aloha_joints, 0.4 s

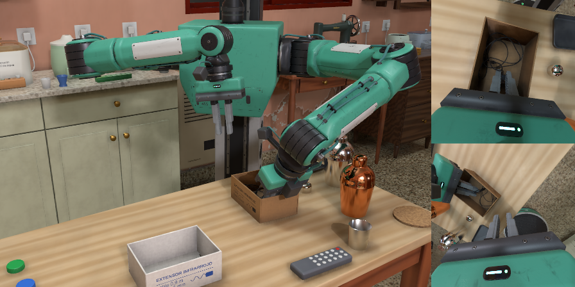R joints 96 12 -81 95 -89 91 86, 546 78 963, 11 13 -98, -3 -99 -14, 16. L joints 98 36 -114 76 132 -83 72, 620 203 824, -40 -32 -86, -66 75 3, 11. Torso joints 504. Camera 1542 287 1308, -91 -21 -35, -22 97 0
[1.718, 0.622, -1.985, 1.324, 2.298, -1.449, 1.263, 0.10, 1.671, 0.203, -1.414, 1.662, -1.559, 1.592, 1.501, 0.15, 0.504]

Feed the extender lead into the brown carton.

[1.717, 0.621, -1.985, 1.322, 2.299, -1.450, 1.262, 0.24, 1.671, 0.203, -1.414, 1.662, -1.559, 1.592, 1.501, 0.15, 0.504]
